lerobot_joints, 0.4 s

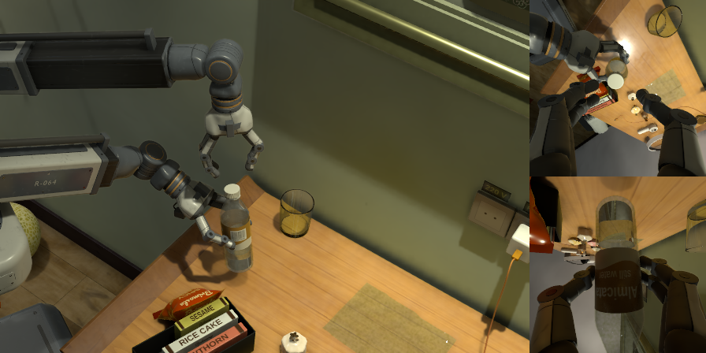R joints -6 67 16 -71 -55 5, 570 -309 144, 50 -73 -47, 80 59 -7, 52, tips 0 -36 145, 12 35 146, -12 33 146. L joints -39 101 250 6 -94 -164, 569 -280 321, 3 -15 -99, 91 -40 9, 52, tips 0 35 145, 12 -34 147, -12 -34 147. Torso joints 690. Camera -58 -1327 1537, 39 58 -71, 86 -51 6
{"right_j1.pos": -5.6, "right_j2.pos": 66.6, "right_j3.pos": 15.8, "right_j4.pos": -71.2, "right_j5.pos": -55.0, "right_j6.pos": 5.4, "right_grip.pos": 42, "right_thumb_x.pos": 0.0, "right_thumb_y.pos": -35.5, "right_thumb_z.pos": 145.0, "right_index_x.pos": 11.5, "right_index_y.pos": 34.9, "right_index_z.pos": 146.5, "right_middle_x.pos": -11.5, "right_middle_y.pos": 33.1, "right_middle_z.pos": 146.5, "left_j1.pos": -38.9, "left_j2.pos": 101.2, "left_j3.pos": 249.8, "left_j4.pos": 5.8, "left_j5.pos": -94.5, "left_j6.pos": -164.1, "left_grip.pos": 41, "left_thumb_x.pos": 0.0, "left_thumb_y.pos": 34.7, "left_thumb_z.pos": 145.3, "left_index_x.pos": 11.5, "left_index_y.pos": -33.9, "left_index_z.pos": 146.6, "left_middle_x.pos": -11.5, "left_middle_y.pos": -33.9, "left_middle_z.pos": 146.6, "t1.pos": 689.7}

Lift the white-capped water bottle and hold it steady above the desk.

{"right_j1.pos": -5.6, "right_j2.pos": 66.7, "right_j3.pos": 15.8, "right_j4.pos": -71.1, "right_j5.pos": -55.0, "right_j6.pos": 5.4, "right_grip.pos": 30, "right_thumb_x.pos": 0.0, "right_thumb_y.pos": -22.9, "right_thumb_z.pos": 142.2, "right_index_x.pos": 11.5, "right_index_y.pos": 23.3, "right_index_z.pos": 144.5, "right_middle_x.pos": -11.5, "right_middle_y.pos": 22.6, "right_middle_z.pos": 144.5, "left_j1.pos": -38.9, "left_j2.pos": 100.9, "left_j3.pos": 249.0, "left_j4.pos": 5.9, "left_j5.pos": -94.1, "left_j6.pos": -164.0, "left_grip.pos": 35, "left_thumb_x.pos": 0.0, "left_thumb_y.pos": 30.8, "left_thumb_z.pos": 145.3, "left_index_x.pos": 11.5, "left_index_y.pos": -30.9, "left_index_z.pos": 146.6, "left_middle_x.pos": -11.5, "left_middle_y.pos": -30.9, "left_middle_z.pos": 146.6, "t1.pos": 689.8}
